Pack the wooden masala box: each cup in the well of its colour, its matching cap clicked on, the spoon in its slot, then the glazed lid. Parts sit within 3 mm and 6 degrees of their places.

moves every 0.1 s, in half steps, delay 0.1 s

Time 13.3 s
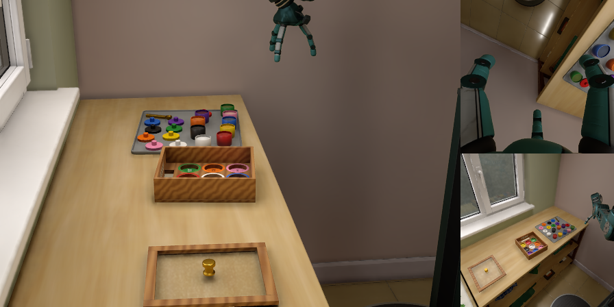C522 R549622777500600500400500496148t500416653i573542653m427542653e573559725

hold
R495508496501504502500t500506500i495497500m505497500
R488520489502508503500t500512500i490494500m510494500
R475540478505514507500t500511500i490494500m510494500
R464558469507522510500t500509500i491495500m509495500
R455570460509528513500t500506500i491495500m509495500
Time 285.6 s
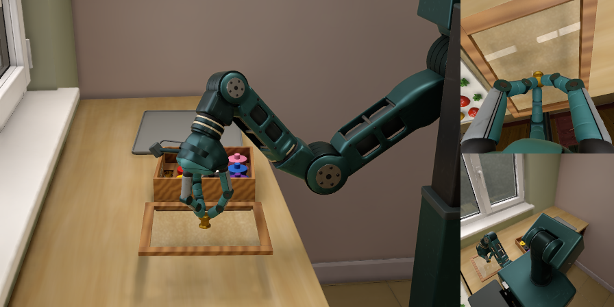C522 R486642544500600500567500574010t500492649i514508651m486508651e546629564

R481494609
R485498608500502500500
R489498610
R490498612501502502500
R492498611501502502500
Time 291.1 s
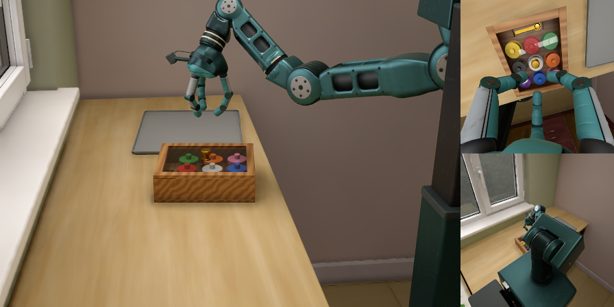C522 R486624638496600506569499573039t500473652i524514653m476514653e547602616

R500500500m501499499
hold
Rm501500500
hold
hold
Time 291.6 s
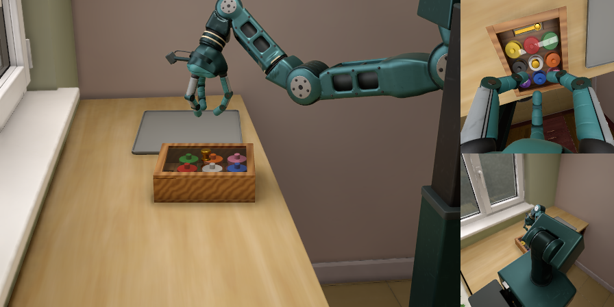C522 R486624638496600506569499573037t500474652i524514653m477513652e547602616

hold
hold
hold
hold
hold
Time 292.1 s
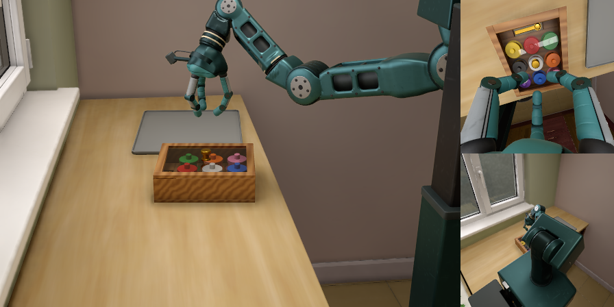C522 R486624638496600506569499573037t500474652i524514653m477513653e547602616

done
